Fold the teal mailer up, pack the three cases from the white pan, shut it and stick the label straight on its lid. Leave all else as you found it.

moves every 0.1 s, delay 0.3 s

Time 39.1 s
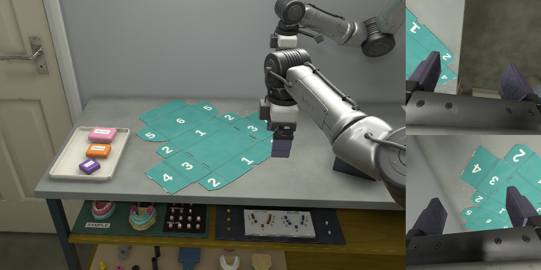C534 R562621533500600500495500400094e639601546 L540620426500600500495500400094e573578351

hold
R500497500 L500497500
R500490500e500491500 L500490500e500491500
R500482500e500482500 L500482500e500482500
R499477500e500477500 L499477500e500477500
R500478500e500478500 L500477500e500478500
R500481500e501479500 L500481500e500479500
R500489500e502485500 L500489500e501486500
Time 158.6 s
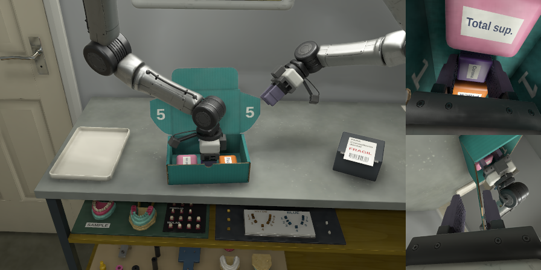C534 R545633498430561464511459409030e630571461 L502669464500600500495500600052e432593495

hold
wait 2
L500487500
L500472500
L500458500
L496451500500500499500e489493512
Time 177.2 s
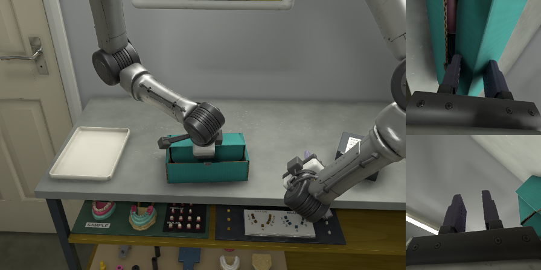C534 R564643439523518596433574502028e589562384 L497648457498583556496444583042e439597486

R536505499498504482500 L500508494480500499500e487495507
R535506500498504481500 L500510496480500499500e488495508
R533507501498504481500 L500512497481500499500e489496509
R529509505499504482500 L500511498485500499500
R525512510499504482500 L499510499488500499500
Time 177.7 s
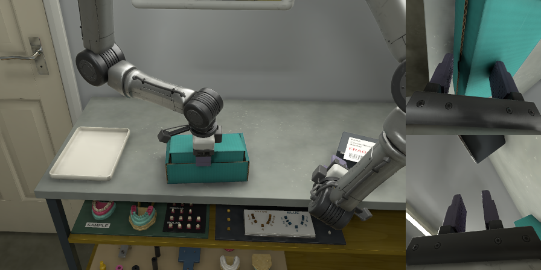C534 R584646437534512593462592503028e590562385 L497650453499597525496475597058e429595485

R517513513499503485500 L499499500493500499500
R510511513499503489500 L499486501497500500460
R504507508499502494500 L496473505499500500460
R501503504 L492463513500500500460
L487463521e485489520
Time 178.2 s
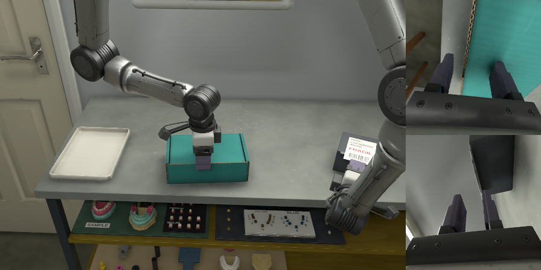C534 R599652441543501590496600501028e588571392 L497653453500600500496500600058e425594489

R500500500500500500500 L483467526500500500460
L484473525500500500460
L487479519500500501464
L493488511
hold
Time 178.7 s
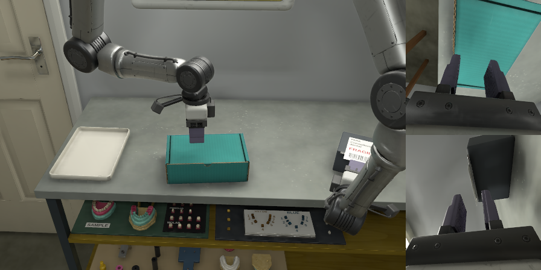C534 R599653443544500590500600500028e587572393 L491635462501600499496501600031e416588498

hold
hold
R503500507
R506500515500500500494
R509500519e504502504
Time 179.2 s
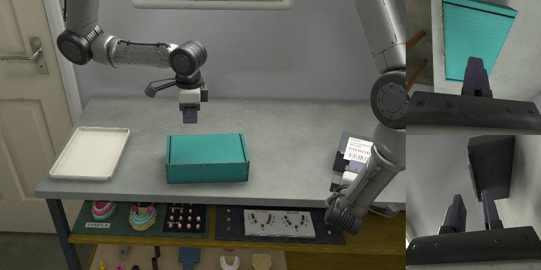C534 R599653443544500590500600500028e587572393 L489631466500600499496501600000e415586499

R508500517e503501503
R506500514
R506500512500500500494
R504500507500500500494
R501500502500500500494
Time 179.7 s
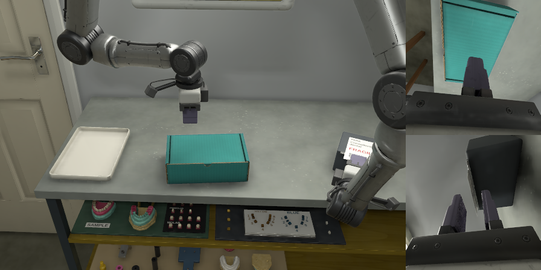C534 R603653450544500590500600500022e589573395 L489631466500600500496500600000e415586499

R500500500500500500495
R500500500500500500496
R500500500500500500497
R500500500500500500497
hold
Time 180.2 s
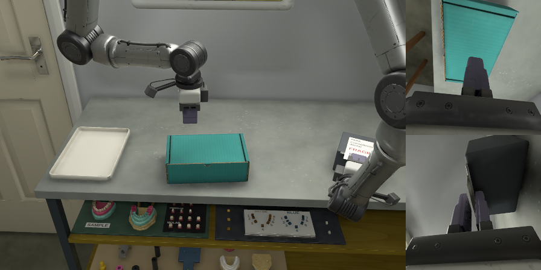C534 R604653453544500590500600500008e590573395 L489631466500600500496500600000e415586499

hold
hold
R499489500
R498477499500499500500
R493466498500496500497 L500500500
R487463498500492499500
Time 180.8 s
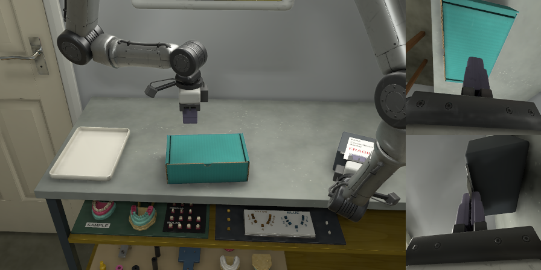C534 R604653453544500590500600500001e591572394 L489631466500600500496500600000e415586499

R480472502499486499500
R475486506499482499504
R472495509500480499490e515496506
R471498509500479500500e516499509
R472499508499480500500e524500516
